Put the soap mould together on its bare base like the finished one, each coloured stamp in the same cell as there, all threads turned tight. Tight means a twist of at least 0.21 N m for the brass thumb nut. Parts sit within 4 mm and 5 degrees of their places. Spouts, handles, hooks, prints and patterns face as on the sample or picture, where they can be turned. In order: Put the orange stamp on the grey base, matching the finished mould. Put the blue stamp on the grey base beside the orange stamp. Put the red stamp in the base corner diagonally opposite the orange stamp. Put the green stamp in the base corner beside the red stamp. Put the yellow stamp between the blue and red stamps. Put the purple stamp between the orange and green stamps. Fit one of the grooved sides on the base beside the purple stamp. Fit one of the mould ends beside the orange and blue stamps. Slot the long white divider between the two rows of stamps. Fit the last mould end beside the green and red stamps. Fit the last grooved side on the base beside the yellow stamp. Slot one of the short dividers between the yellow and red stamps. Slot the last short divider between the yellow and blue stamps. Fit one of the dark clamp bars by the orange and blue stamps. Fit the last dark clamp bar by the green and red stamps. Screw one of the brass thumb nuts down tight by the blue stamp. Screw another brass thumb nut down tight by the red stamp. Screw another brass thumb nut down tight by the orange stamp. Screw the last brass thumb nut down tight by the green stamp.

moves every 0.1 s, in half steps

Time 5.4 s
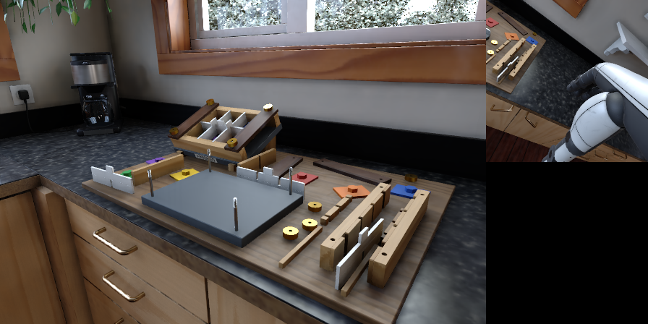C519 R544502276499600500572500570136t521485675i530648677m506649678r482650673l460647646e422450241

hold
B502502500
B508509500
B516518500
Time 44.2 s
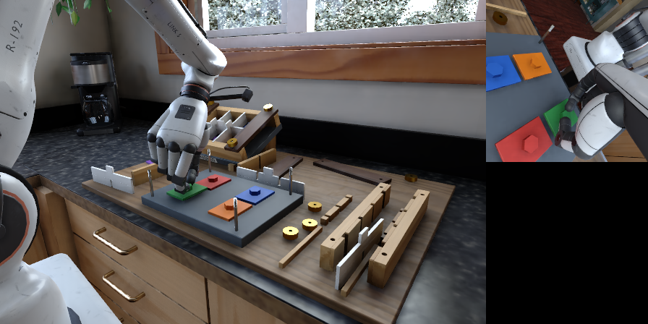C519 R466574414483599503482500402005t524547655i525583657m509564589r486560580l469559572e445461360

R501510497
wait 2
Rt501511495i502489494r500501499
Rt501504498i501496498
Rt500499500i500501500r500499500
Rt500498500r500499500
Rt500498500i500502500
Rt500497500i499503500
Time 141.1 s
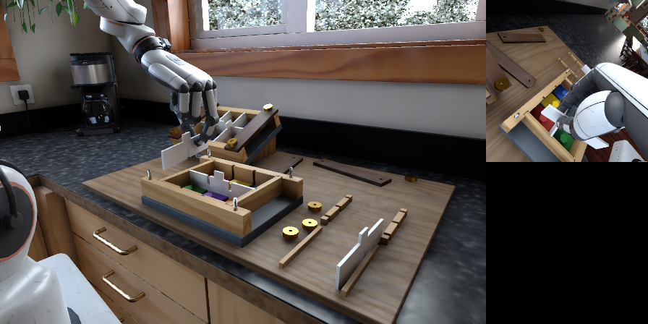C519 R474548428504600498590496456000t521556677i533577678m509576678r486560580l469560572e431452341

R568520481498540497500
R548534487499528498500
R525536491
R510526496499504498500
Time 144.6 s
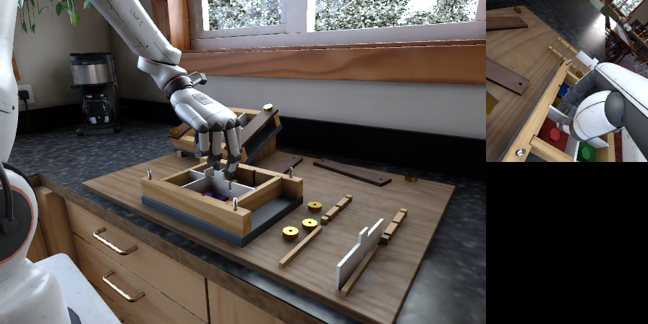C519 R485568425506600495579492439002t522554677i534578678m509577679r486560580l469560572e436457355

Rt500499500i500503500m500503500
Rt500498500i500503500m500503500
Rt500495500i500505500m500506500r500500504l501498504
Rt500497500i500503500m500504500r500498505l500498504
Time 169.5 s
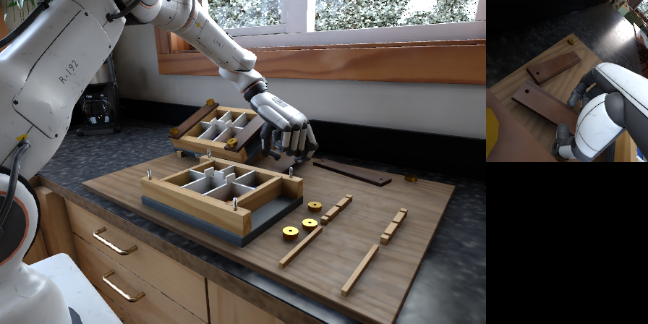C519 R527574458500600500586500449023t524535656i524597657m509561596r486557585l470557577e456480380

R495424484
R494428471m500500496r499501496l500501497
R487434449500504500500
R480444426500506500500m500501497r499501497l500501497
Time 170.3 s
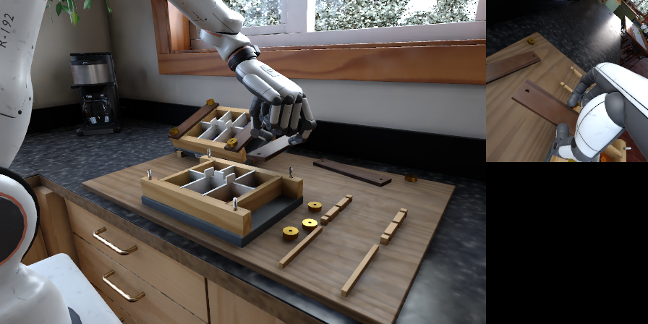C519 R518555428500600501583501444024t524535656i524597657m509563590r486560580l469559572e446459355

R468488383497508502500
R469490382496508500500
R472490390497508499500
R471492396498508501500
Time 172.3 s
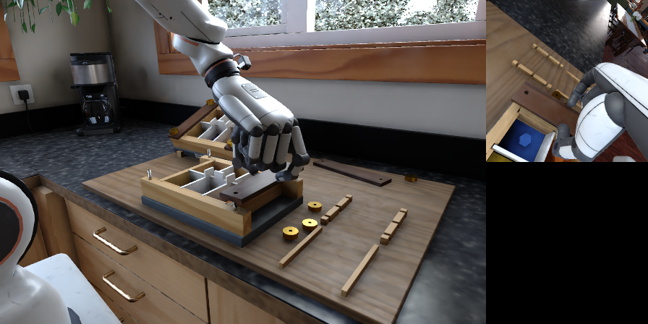C519 R509561393498600501579502438024t524535656i524597657m509564589r485561579l469559572e434450328

hold
R501500497
hold
hold
R499490498
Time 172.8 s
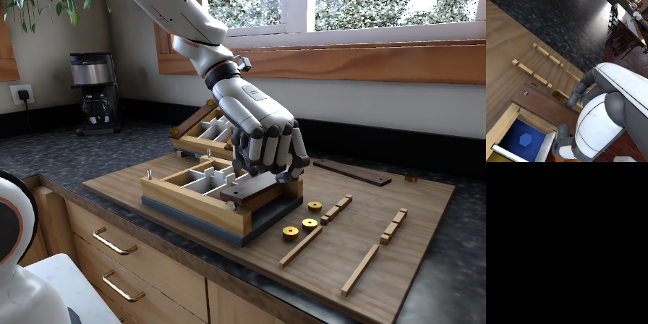C519 R509562393498600501579502438024t524535656i524597657m509564589r485561579l469559572e434450329

R500484500500502500500
hold
hold
R501506497
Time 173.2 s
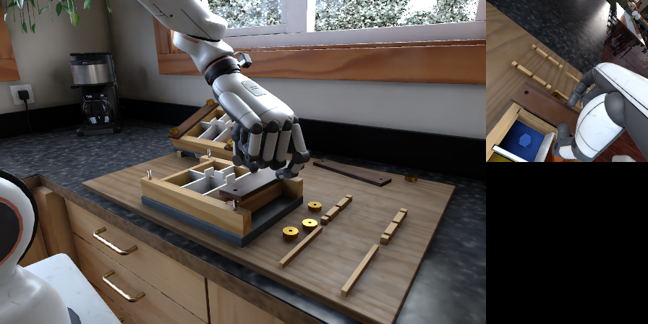C519 R509560393498600501578502438024t523535656i524597657m509564589r485561579l469559572e434450328

R501512497
R499510498
hold
hold
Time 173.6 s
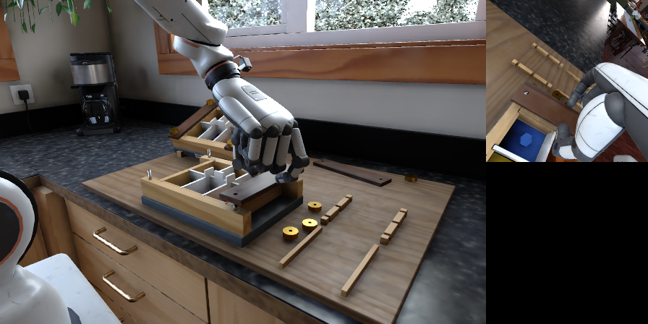C519 R509562393498600501578502437024t523535656i524597657m509564589r485561579l469559572e434450329

hold
R501492497
R501484497
R502478499
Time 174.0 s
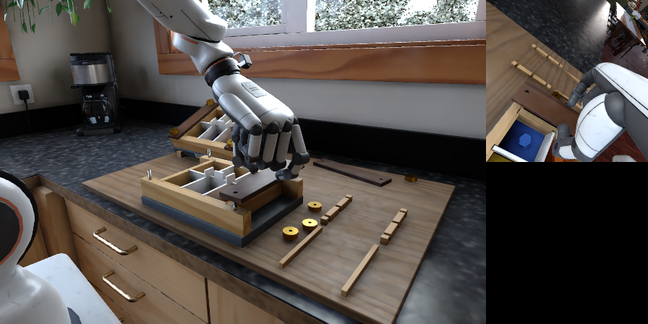C519 R509560393498600501578502437024t523535656i524597657m509564589r485561579l469559572e434450328

R500478500
R499480498
R501482497
R501488497
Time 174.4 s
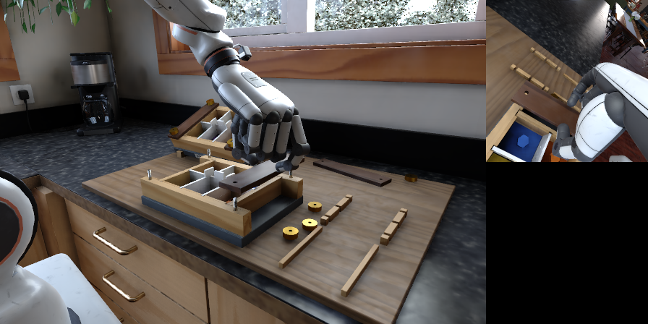C519 R509556393498600501578502438024t523535656i524597657m509564589r485561579l469559572e433450327

hold
hold
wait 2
R499504498502500499500
R499510498
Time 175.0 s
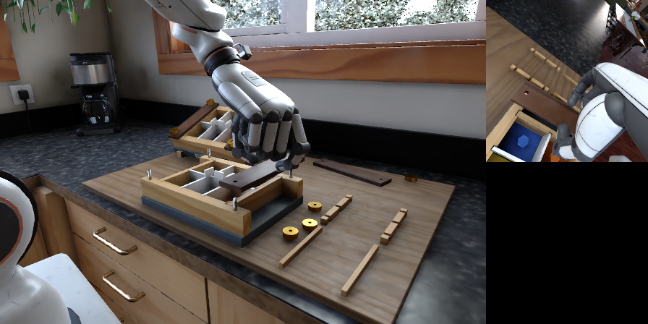C519 R509556393498600501578502438024t523535656i524597657m509564589r485561579l469559572e433450327

R499514498503502498500
R499514498503502498500
R499514498
R499514498502500499500
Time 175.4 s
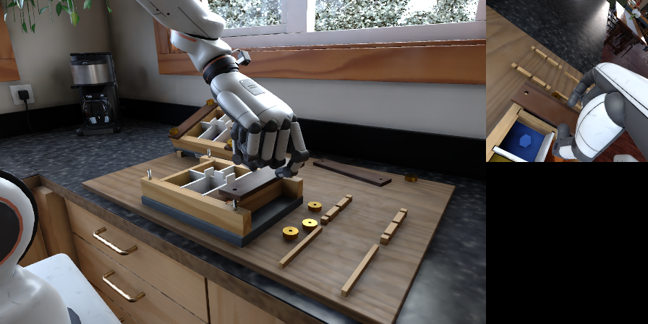C519 R509560393499600503577502437024t523535656i524597657m509564589r485561579l469559572e433450327

R501512497
R501508497
hold
hold
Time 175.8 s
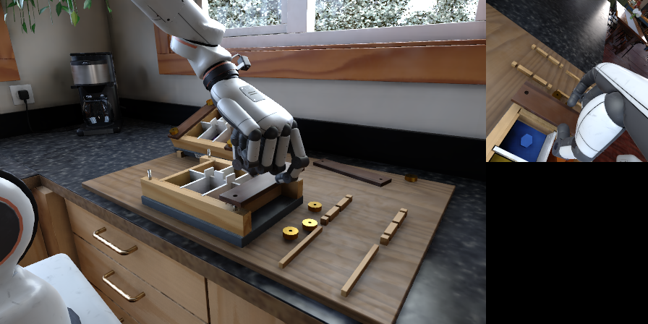C519 R509562393500600504578502437024t523535656i524597657m509564589r485561579l469559572e434450328

hold
R499504498
R499510498
R499512498
R499510498
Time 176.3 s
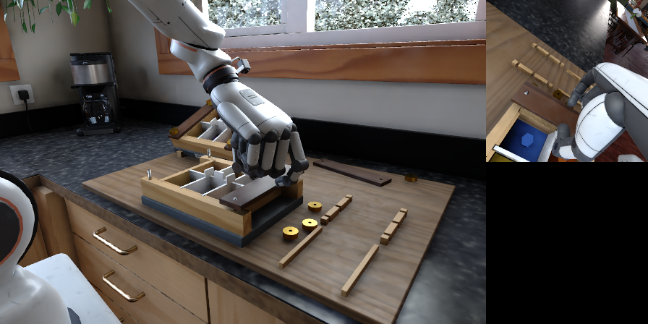C519 R509564393500600504578502437024t523535656i524597657m509564589r485561579l469559572e434450328

R501510497
R502508499
hold
hold
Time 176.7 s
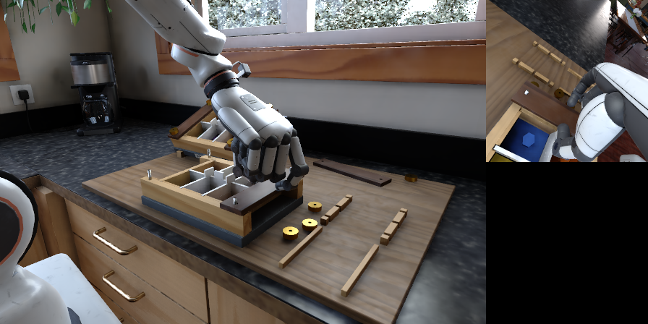C519 R509565393500600504578502437024t523535656i524597657m509564589r485561579l469559572e434450329

R499498498
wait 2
R501502497
R501504497
hold
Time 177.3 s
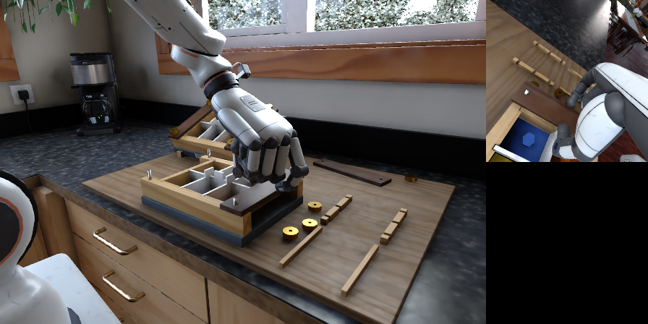C519 R509566393500600504578502437024t523535656i524597657m509564589r485561579l469559572e435450329

hold
R500500500t501516494i503486495
Rt500506498i501495498
R499500498t500499500i500501500l500500501
Rl500500501
Rt499497500i499502500l501500500
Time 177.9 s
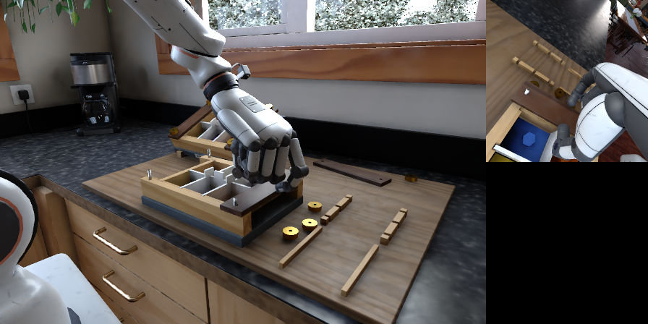C519 R509566393500600504578502437025t523534656i524597657m509564589r485561579l468559573e435450329

Rt499496500i499504500m500499502r500499501l501499501
Rt499496501i499505501m500499508r501497504l501498505
Rt500498501m500497511r501495507l500498504
Rm500498511r500498509l501498508
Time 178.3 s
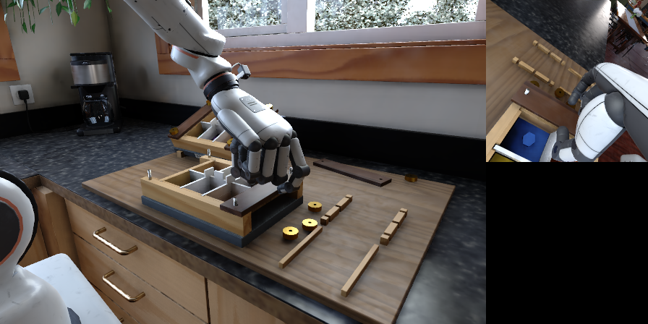C519 R509566393500600504578502437030t523530657i523602658m509562598r486557585l469557577e435450329

Rm500500508r500499506
Rm500501505l501499506
R502488499m500501503r500500503l501499503
R503478501t499499503i499501503m500500502r500500503l500500502
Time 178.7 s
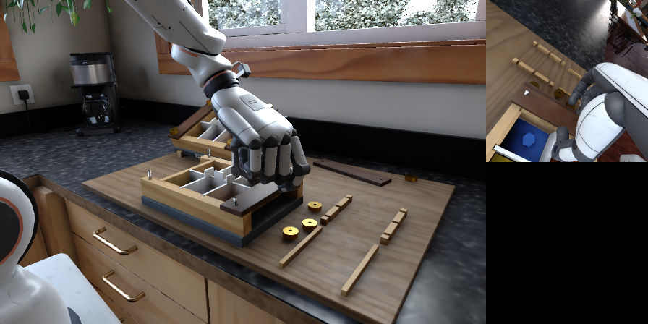C519 R509565393500600504578502437031t523530657i523603658m509562605r486557591l470555583e434450329

R510466508499494498500r500500503l500500502
R518464517499488498500r500500502
R533476534500478500500
R548496548500468500500l501500500
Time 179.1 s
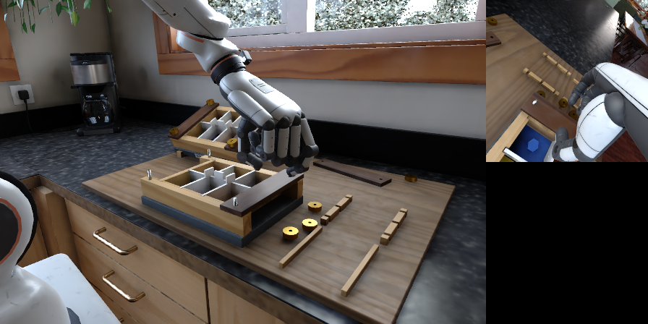C519 R514559399500600503585502447032t522529660i522604661m509562605r486557593l469556585e434450329

R565508563500458500500
R574512574499452498500
R578514576499450498500
R576514577501450497500
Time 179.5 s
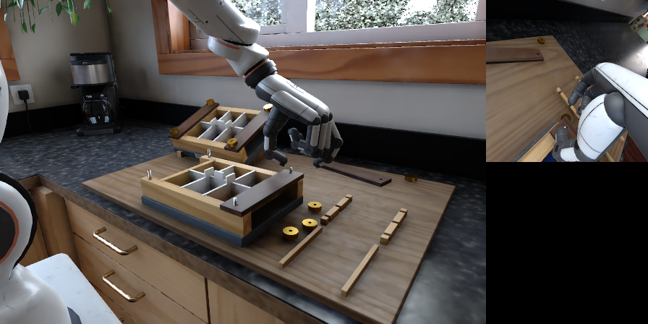C519 R530562414498600500598502480032t522529660i522604661m509562605r486557593l470556585e442452338

R575514576502450496500
R575514576503450498500
R575514576503452498500
R578512576504450495500
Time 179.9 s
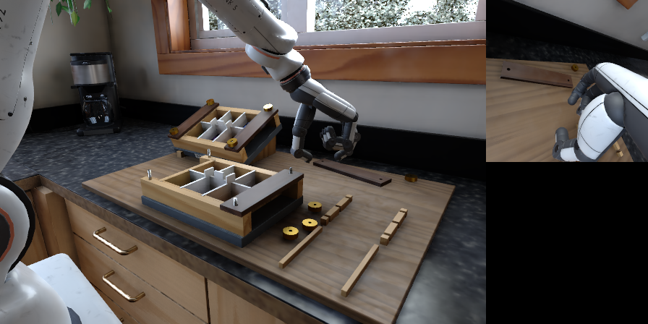C519 R546566431497600499599503516032t522529660i522604661m509562605r486557593l470556585e453457348

R578514576504450495500
R578514576503450498500
R571514569503456498500
R564514561504460495500
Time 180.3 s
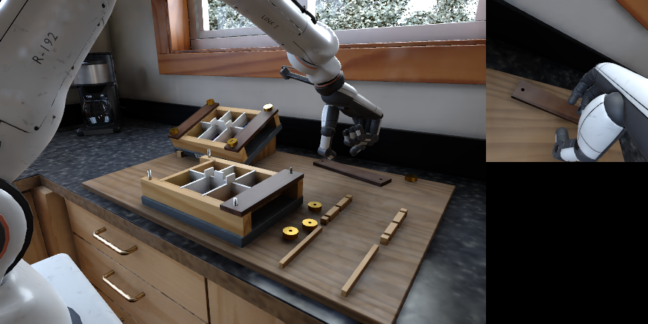C519 R562569447498600498587503549032t522529660i522604661m509562605r486557593l470556585e467467357

R546526544505470497500
R531538528505480497500
R515538512
R505526504
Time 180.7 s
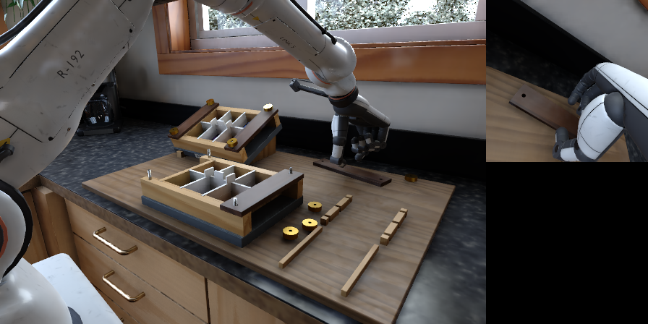C519 R568577452499600499580502560032t522529660i522604661m509562605r486557593l470556585e474475362

R499510498503500498500
R498504497
hold
hold
hold
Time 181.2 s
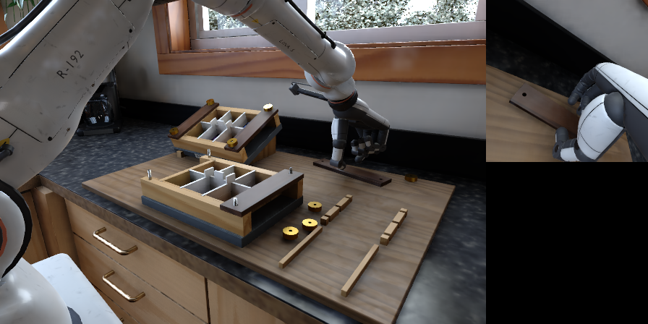C519 R568578452500600500580500560032t522529660i522604661m509562605r486557593l470556585e474475362

hold
hold
R497498499
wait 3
R501506497
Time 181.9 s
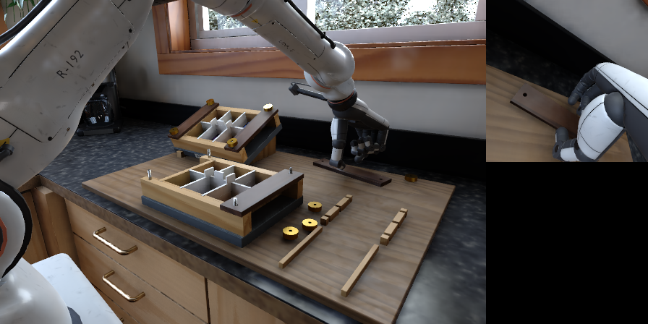C519 R568578453500600500580500560032t522529660i522604661m509562605r486557593l470556585e474475362

R501514497
R499518498
R499514498
R499506498
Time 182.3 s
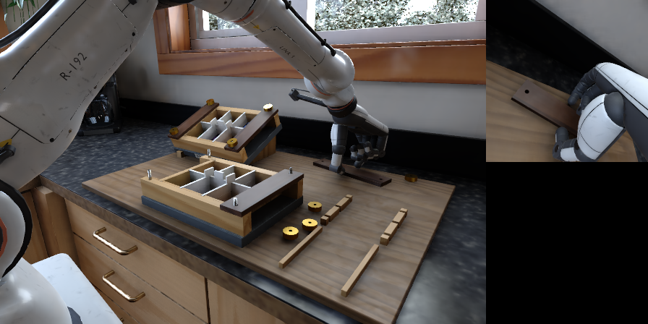C519 R568582452500600500580501560032t522529660i522604661m509562605r486557593l470556585e475476363

Rt501503495i501497496
Rt501505495i501495496
Rt501504496
Rt501503499i501497499
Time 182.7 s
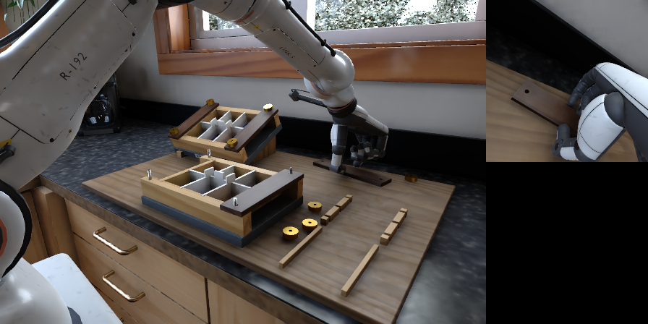C519 R568582452500600500580500560025t523534655i523599657m509562605r486557593l470556585e475476363

Ri501495499
Ri501494500
Rt500502500
Rt500506498i500497498m500500499l500500499
Rt501514495i502491495m500500496r500501497l500500497
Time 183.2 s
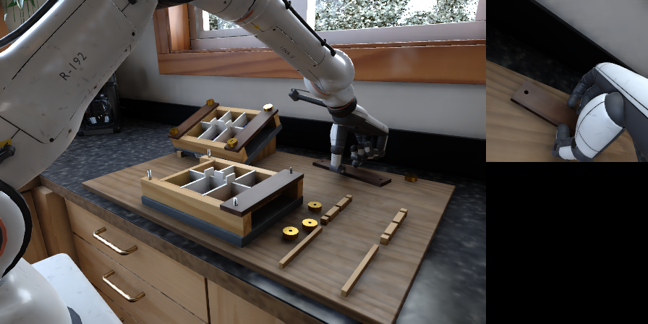C519 R568581452500600500580500560024t524534655i524596657m509562605r486557593l470556584e475476363

Rt502520493i503484492m500499495r500500496l501500496
Rt502521493i503481492m500500495r500500496l501501496
R499488498m500500495r500500496l501501496
R499474498m500500496r500500496l501501496
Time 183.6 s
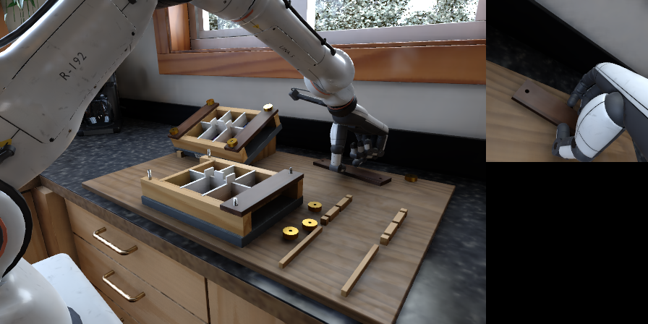C519 R568580452500600500580500560023t524535655i524597657m509562598r486557588l470557579e475476363

R499452498m500500496r500501496
R499436498m500500496r500501496l500501497
R499426498m500500496r499501496l500501497
R498424497m500500496r499501496l500501497
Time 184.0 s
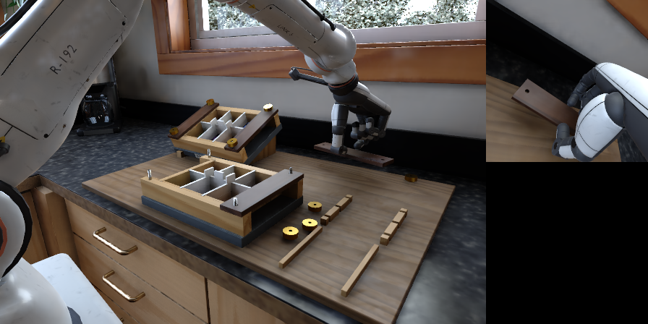C519 R568567452500600500580500560023t524535656i524597657m509562593r486558583l470558575e473473360

R492424495499502503500m500501496r499501497l500501497
R482426494499506503500
R464434492500512500500m500502498r500502498l500501498
R445442487500518500500
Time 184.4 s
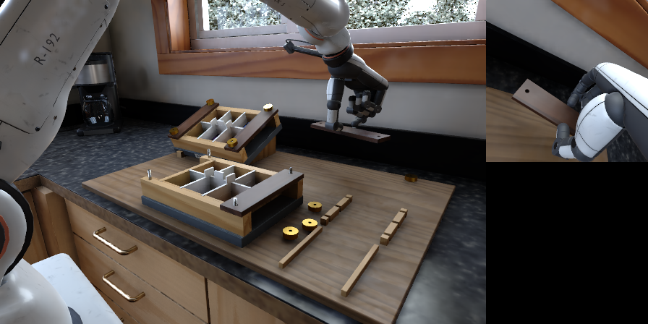C519 R563552451499600500584500555024t524535656i524597657m509563590r486559580l469559572e467468357

R418462482500528500500
R402480478498536501500r499502499
R391494476497538499500
R388498475497538499500
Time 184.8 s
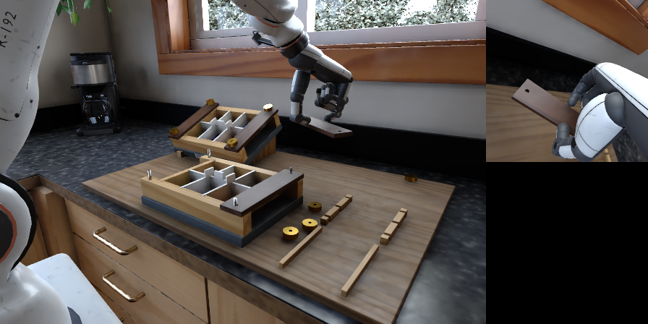C519 R542548447500600501595499531024t524535656i524597657m509564589r485561579l469559572e453459351

R386502476498540501500
R384502476497540502500
R388504475497540502500
R385504475498540504500
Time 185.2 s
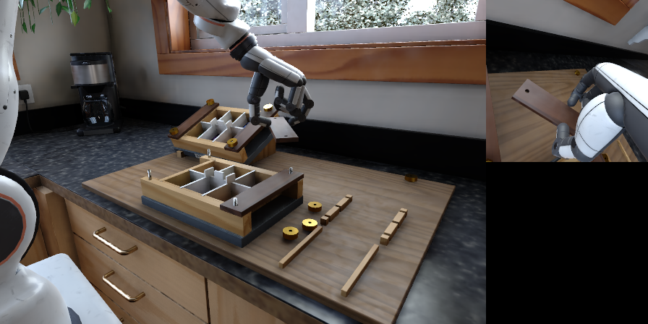C519 R518549442501600502600499501024t524535656i524597657m509564589r485561579l469559572e442455346

R383504474498540504500
R384502473495540503500
R385502475495540503500
R385504475498540504500
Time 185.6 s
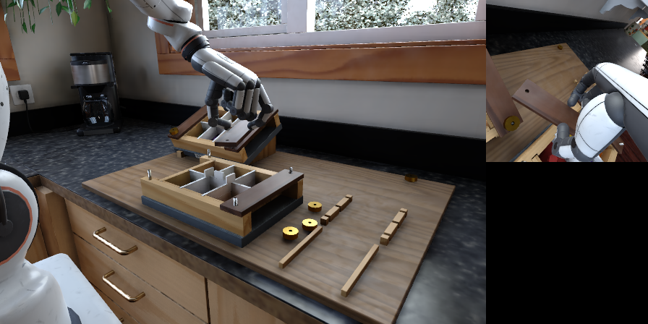C519 R493549438502600501596499472024t524535656i524597657m509564589r485561579l469559572e436453345

R387504474498540504500
R387504474496540505500
R396504477496536505500
R406506478498532504500
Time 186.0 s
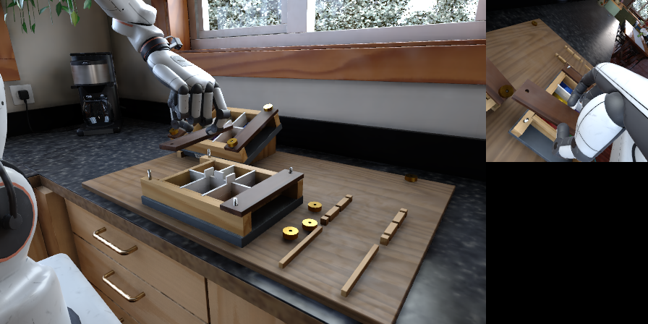C519 R470549433501600500584499446024t524535656i524597657m509564589r485561579l469559572e431454347

R427516482498526504500
R455526488498516504500
R478530495498508504500t500520492
R492526495
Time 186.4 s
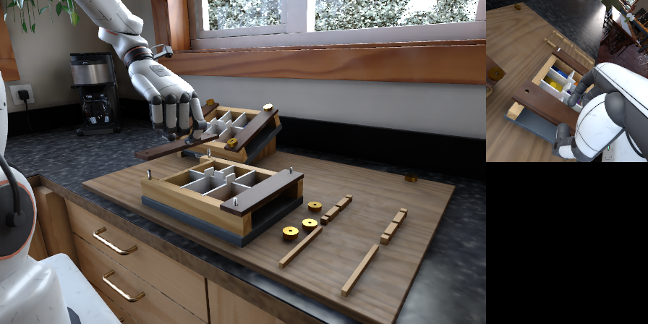C519 R461554431501600499578499437024t524535655i524597657m509564589r485561579l469559572e430455350

R498516497
hold
hold
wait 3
R502498496
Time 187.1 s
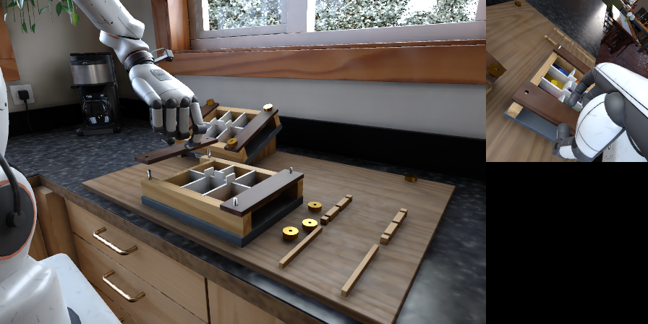C519 R461556431500600499578499437024t523535655i524597657m509564589r485561579l469559572e430455351

hold
hold
hold
R502504499
R502510499
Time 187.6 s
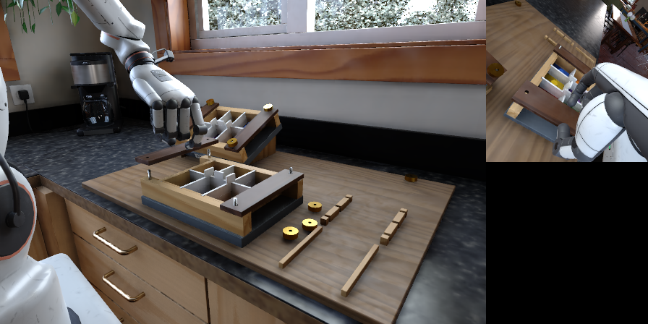C519 R462557431500600499578499437024t523535655i524597657m509564589r485561579l469559572e430455351

R501514497502502499500
R501514497
R501514497
R502512499
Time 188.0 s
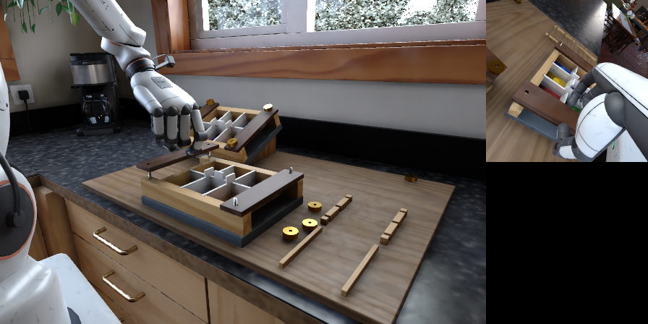C519 R462560431500600500577499436024t523535655i524597657m509564589r485561579l469559572e430456352

R501510497
R501508497
R501504497
hold
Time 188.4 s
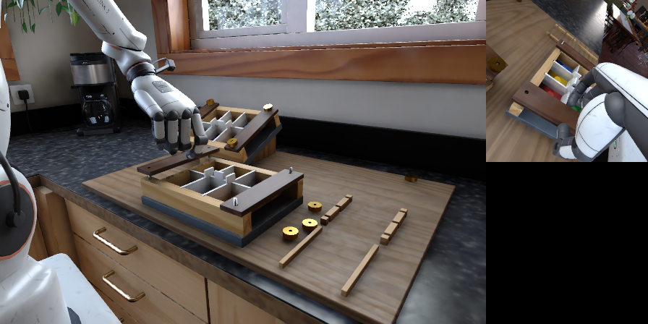C519 R462562431500600500577499436024t523535655i524597657m509564589r485561579l469559572e430456353

hold
R501504497
R501508497
R501510497
R501510497
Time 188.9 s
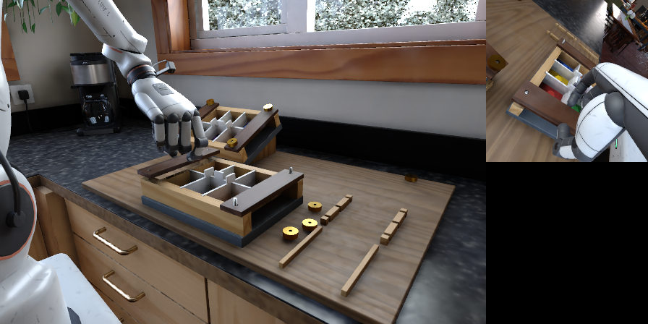C519 R462563431501600500577499436024t523535655i524597657m509564589r485561579l469559572e430456354

R501510497
R501508497
hold
hold
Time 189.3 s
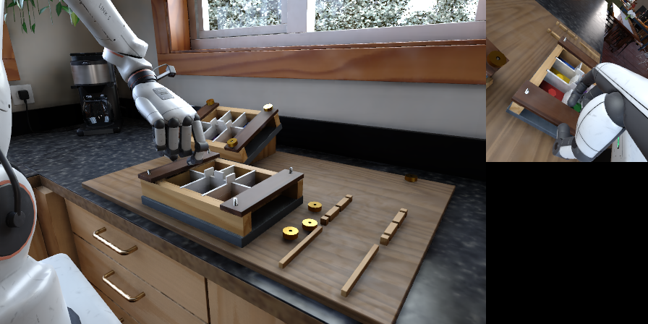C519 R462565431500600500577500436024t523535655i524597657m509564589r485561579l469559572e430457354

hold
R499500498
R499504498
hold
hold
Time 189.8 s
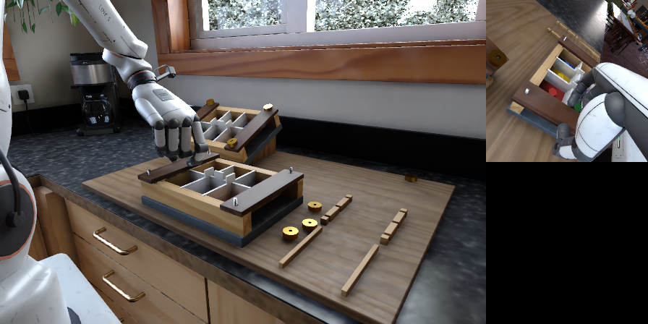C519 R461566431501600500577499436024t523535655i524597657m509564589r485561579l469559572e430457355

Rt501516495i503485494
Rt500505498i501495498
Rt500499500i500501500
Rt500498500
Rt500497500i500503500
Rt499496501i499504500m500499502r500499502l500499502
Ri499504501m500499508
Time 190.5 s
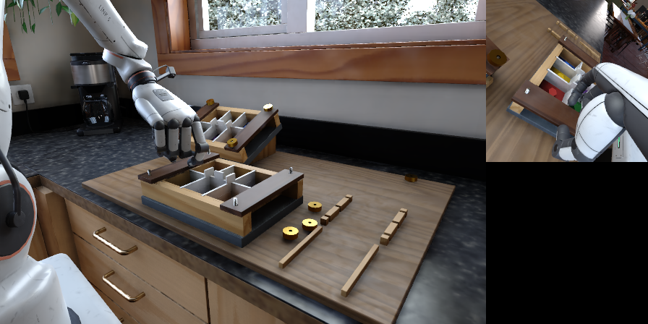C519 R462566431500600500577499436029t523532656i523601657m509563590r485560580l469559573e430457355

Rt500498501m500497511r500497508l501497507
Rm500498510r500498505l501498504
Rm500500508r500498509l501498508
R502496499m500501505r500499507
